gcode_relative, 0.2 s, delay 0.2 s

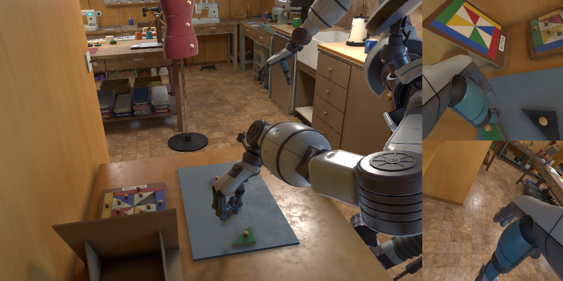R 559 -546 224, 0 0 -100, 100 0 0, 119, tips 21 -14 152, 30 130 154, 6 130 155. L 612 381 91, 1 -1 -100, -61 -79 -1, 13, tips 21 -35 153, 23 -81 155, 9 -55 93. Base. Camera 433 1197 738, 24 -87 -44, -97 -25 -4

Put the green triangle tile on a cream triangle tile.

T2 G91 G1 X-10.6 Y3.2 Z-11.7 A-0.1 B0.1 C0.7 S12.3
